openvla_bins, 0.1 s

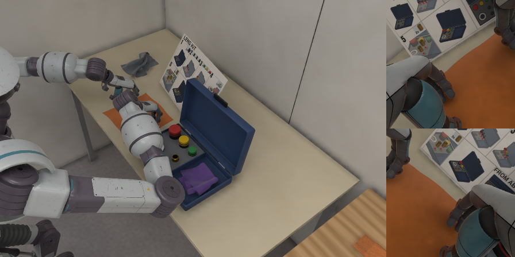R -210 -23 1732, -1 70 72, 69 -51 51, 40, tips 21 28 153, 30 88 154, 6 88 155. L -327 -136 1843, -2 70 72, -87 35 -36, 40, tips 22 -28 153, 30 -88 154, 6 -88 155. Base. Camera 1263, 2 -70 -72

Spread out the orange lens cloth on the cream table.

128 129 129 128 128 128 85 128 128 128 128 128 128 128 128 128 128 130 130 128 128 128 86 128 128 128 128 128 128 128 128 128 128 128 128
